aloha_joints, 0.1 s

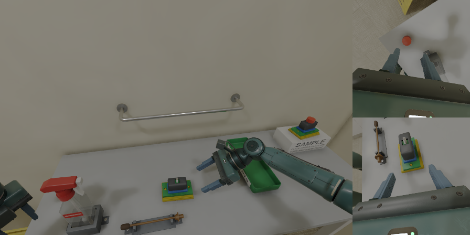R joints 47 39 -65 80 108 -60 -77, 470 -96 869, -7 76 -65, 100 9 0, 78. L joints 94 93 -117 123 78 -71 89, 299 407 917, -1 -1 -100, 85 -53 0, 51. Torso joints 461. Base. Head 0 37. Camera 116 0 1404, 80 0 -60, 0 -100 0
[1.640, 1.631, -2.042, 2.141, 1.355, -1.239, 1.557, 0.46, 0.812, 0.689, -1.139, 1.392, 1.887, -1.042, -1.352, 0.71, 0.461, 0.000, 0.000, 0.000, -0.002, 0.640]

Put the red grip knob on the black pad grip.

[1.536, 1.611, -2.116, 2.098, 1.271, -1.084, 1.608, 0.46, 0.812, 0.688, -1.139, 1.390, 1.888, -1.043, -1.353, 0.71, 0.461, 0.000, 0.000, 0.000, 0.000, 0.640]
